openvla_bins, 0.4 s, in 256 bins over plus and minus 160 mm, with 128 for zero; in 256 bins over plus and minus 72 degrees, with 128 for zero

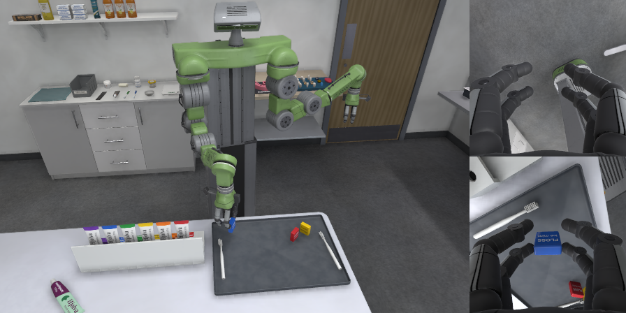R -29 244 1263, 3 84 54, 33 -52 79, 35, tips 19 -25 147, 18 25 147, -18 26 147, -18 -27 147. L 624 -209 1799, 1 84 55, -26 53 -81, 40, tips 18 28 147, 18 -28 147, -18 -28 146, -18 28 147. Base. Camera 1005, -1 -84 -55

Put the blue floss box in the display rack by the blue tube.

41 122 124 129 182 164 72 128 128 128 128 128 128 128 127 128 128 129 128 128 128 128 128 128 128 81 128 128 128 128 128 128 128 128 128 128 128 128 128 128 128
